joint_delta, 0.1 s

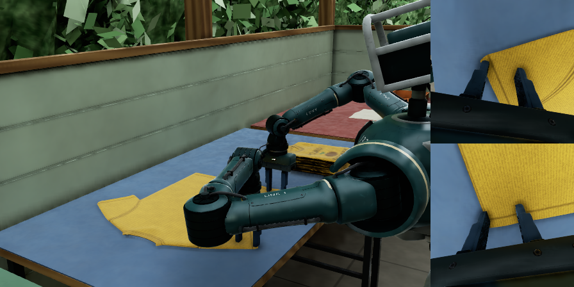R joints 115 42 -127 101 -75 68 -40, 469 -221 794, 1 0 -100, 100 0 1, 40. L joints 81 41 -83 119 84 -94 -12, 377 129 794, 0 -1 -100, 100 1 0, 40. Torso joints 245. Base. Camera -165 1082 1354, 53 -80 -27, -84 -55 -2

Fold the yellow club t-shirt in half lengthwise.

R498499500498500499499500 L497500498498497502499499
